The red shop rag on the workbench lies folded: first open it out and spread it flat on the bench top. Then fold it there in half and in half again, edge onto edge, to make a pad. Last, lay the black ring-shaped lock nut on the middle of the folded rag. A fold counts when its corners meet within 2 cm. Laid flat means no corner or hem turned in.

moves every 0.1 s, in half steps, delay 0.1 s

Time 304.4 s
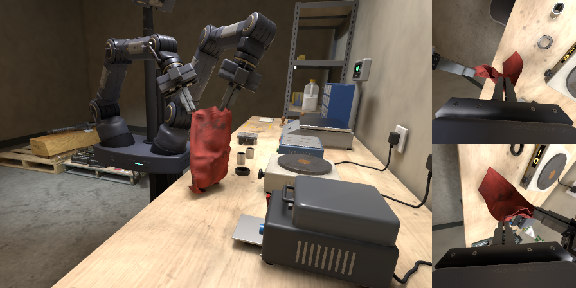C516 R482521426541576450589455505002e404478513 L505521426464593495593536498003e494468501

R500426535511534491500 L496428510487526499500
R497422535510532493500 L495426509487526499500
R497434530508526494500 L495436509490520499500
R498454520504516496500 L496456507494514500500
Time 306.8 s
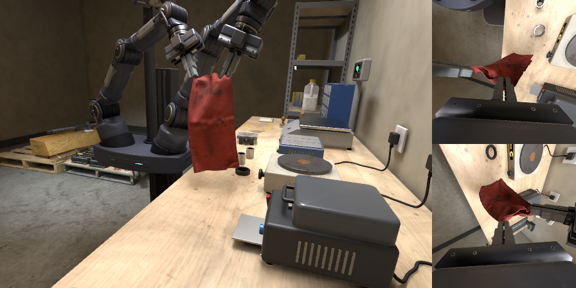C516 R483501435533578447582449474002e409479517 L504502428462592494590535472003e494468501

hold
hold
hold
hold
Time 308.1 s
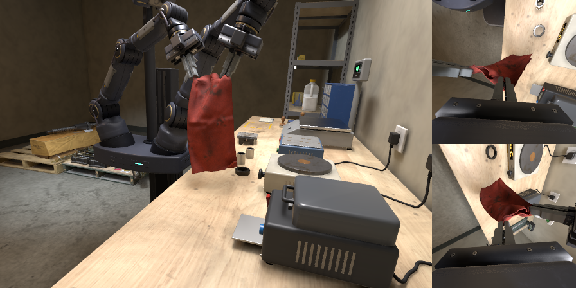C516 R483501435533578447582449474002e409479517 L504502428462592494590535472003e494468501

R503500535 L510506531498500496500
R503498547 L514508543497500494500
R503498547 L516508545497500494500
R505500545 L514508541498500496500
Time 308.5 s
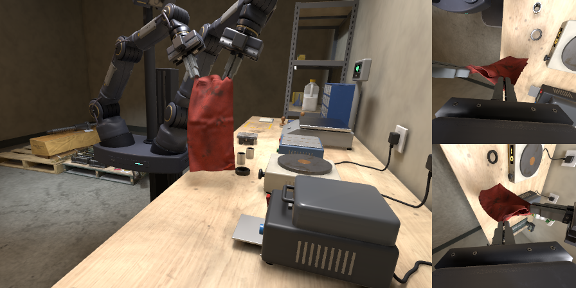C516 R484501442533578447582448475002e407475524 L506504435465593493591532472003e490465508

R504500537e503492530 L511506532498502496500
R501498520 L506504520
R499500510
hold
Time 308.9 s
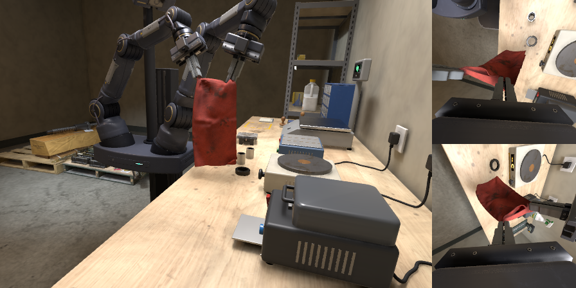C516 R484501447533578447582449474002e407473528 L509505440467594492591529471003e488464511

hold
hold
L497498503
R499498501
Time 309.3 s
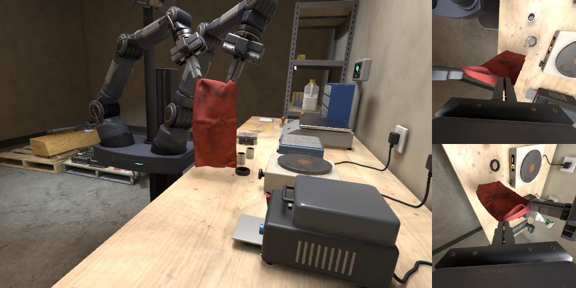C516 R484501448533578447582449474002e407473528 L509505440467594492591529471003e488464511

hold
hold
hold
hold
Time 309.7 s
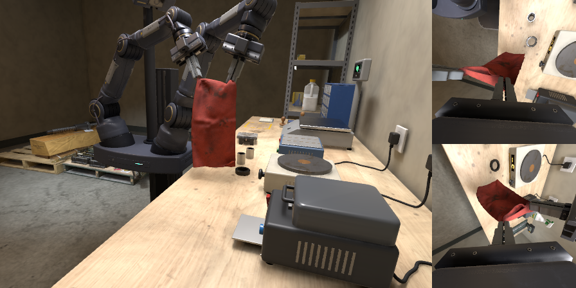C516 R484501447533578447582449474002e407474528 L509505440467594492591529471003e488464511

hold
hold
hold
hold
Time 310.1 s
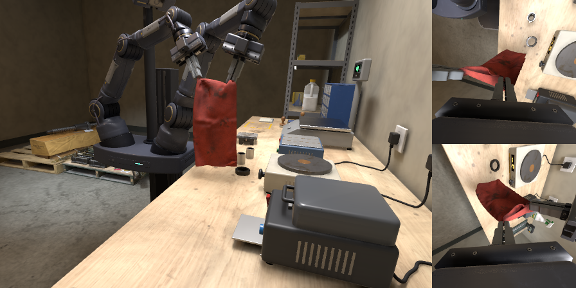C516 R484501447533578447582449474002e407474528 L509505440467594492591529471003e488464511

hold
hold
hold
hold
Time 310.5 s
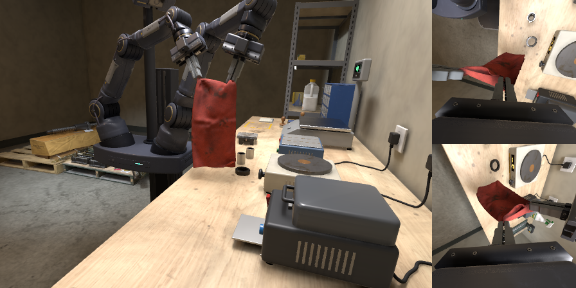C516 R484501447533578447582449474002e407474528 L509505440467594492591529471003e488464511

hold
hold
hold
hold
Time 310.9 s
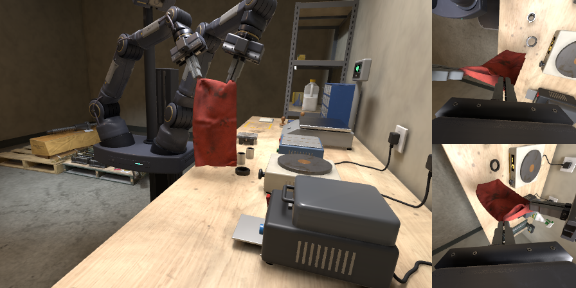C516 R484501447533578447582449474002e407474528 L509505440467594492591529471003e488464511

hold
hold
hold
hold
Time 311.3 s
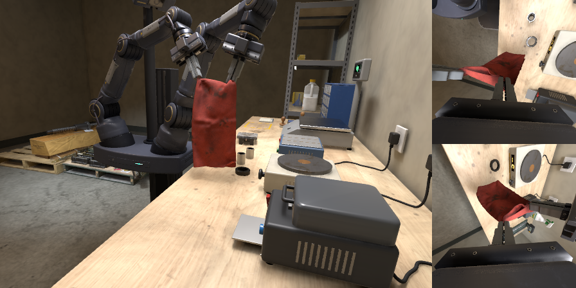C516 R484501447533578447582449474002e407474528 L509505440467594492591529471003e488464511

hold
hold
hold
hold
